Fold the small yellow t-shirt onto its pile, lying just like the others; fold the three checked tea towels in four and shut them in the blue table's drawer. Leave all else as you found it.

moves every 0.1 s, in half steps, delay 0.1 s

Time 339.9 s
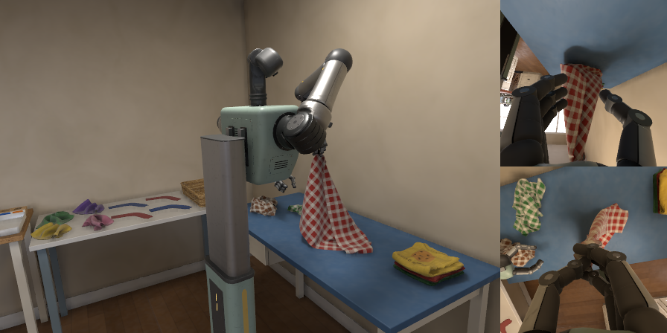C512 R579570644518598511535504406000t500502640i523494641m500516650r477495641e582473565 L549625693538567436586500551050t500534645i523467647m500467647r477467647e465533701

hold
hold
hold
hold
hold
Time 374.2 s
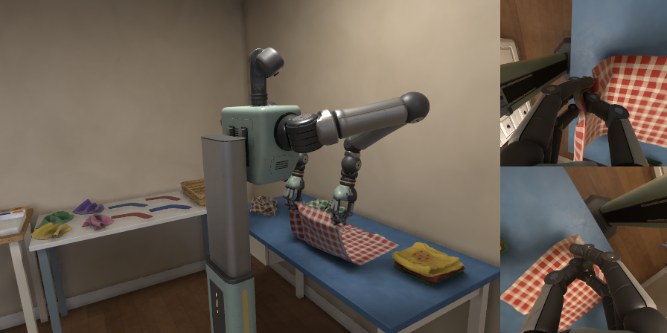C512 R585629562479597488402479504000t500506641i523489641m500518652r477490641e627516516 L546634631479597488585524546000t500499641i523506641m500485649r477504642e525520689

R542518524501500496500 L534514522
R552514531503500497500 L543514527503500497500
R558514534503500497500e502522509 L548514530503500497500
R556516532503500495500e501524513 L547514529503500497500
R551518528 L543514527503500497500i500501500
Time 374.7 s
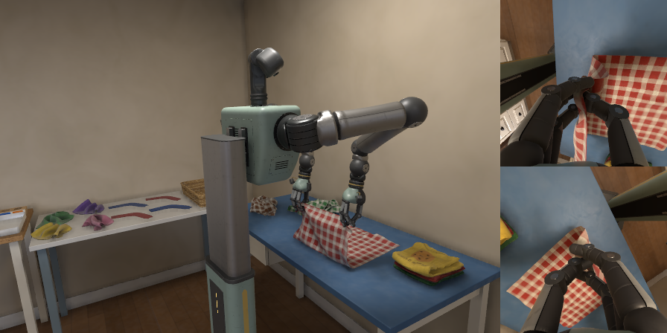C512 R598633570481598490402482504000t500506641i523489641m500518652r477490641e628520519 L557638638481598489586522547000t500499641i523506641m500485649r477504642e528522687

R545520527503500495500 L540516524505500497500
R541522526 L536518523506500499500e529504480
R542522524501502494500 L536518523508500500500
R544522525501502494500 L538518523508500500500
R544524525503502495500 L538520523506500499500e522524485
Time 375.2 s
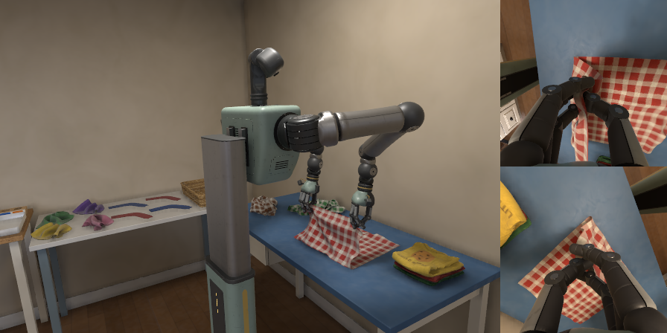C512 R611639578485599492401485505000t500507641i523489641m500518652r477490641e628524524 L568643645481598495586519548000t500499641i523506641m500485649r477504642e535524682

R541526526503500495500 L538520523506500501500e522532487
R541524526503500495500 L537520525506500501500e524528483
R541524526503502495500 L536520523506500499500e526522477
R542524524503502495500 L536520523508500500500
R542524524501502494500 L538520523508500500500
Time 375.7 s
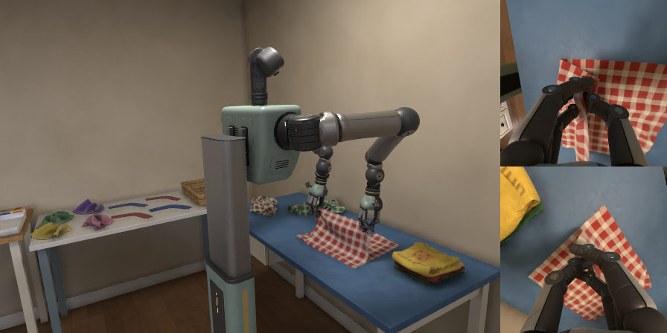C512 R623646586489599495401489506000t500506641i523489641m500518652r477490641e627528531 L579649651480598500586517549000t500499641i523506641m500485649r477504642e541531677

R542526524501502494500 L540520524508500500500e530528470
R541524526504504493500e495538521 L536520523508500500500e522534474
R536522521e496540516 L530520521506502499500e522532474
R531518518503502495500 L527516517506502499500e523522471
R520514513 L518510512e518516477
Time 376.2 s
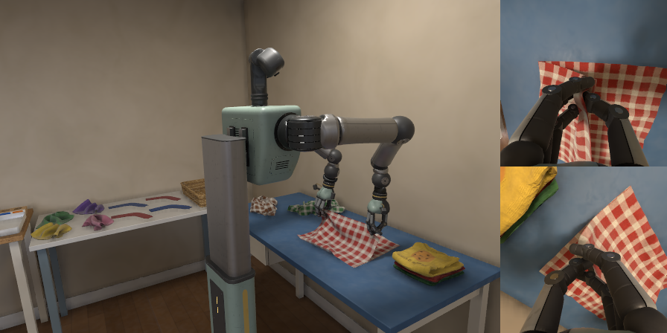C512 R634653592493600497401493508000t500507641i523489641m500518652r477490641e626536536 L589654657480598507586515549000t500499641i523506641m500485649r477504642e547537670

R511508507 L511506507
L501502504502500500500
R500498500
L498498500
hold
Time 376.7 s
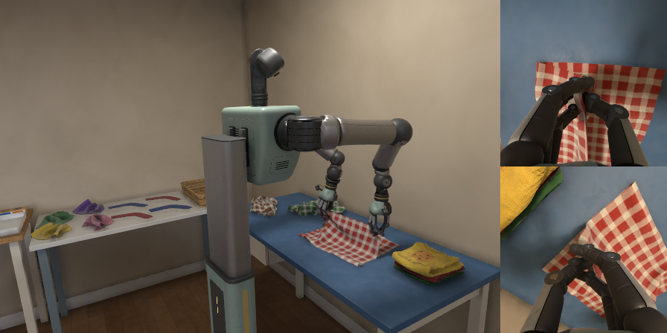C512 R635654593494600497400494508000t500506641i523489641m500518652r477490641e625537537 L591655658479597508586514549000t500499641i523506641m500485649r477505642e549539668

hold
hold
L496498499
hold
hold
hold
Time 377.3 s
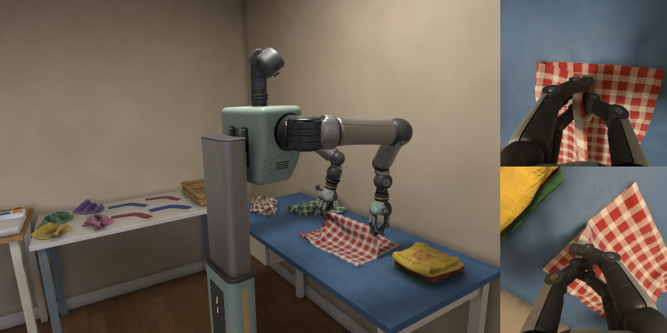C512 R635654593494600497400494508000t500506641i523489641m500518652r477490641e625537537 L591655658479597508586514549000t500499641i523506641m500485649r477505642e549539668

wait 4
Re499504506 Le500506498
Re499506504 Le500508500
R496496499e500508502 Le502508500
Re500510500 L498496500e500508502
Re500512500 Le499512504
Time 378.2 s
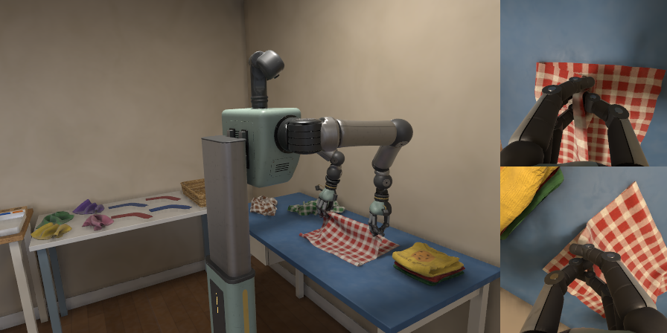C512 R635654593494600497400494508000t500507641i523489641m500518652r477490641e626538536 L591655658479597508586514549000t500499641i523506641m500485649r477505642e548540669

Re500514498 Le500512502
Re500516498 L498496500e497512503
Re500516498 Le497514503
Re500518498 Le495518503
Re500518498 Le496514501
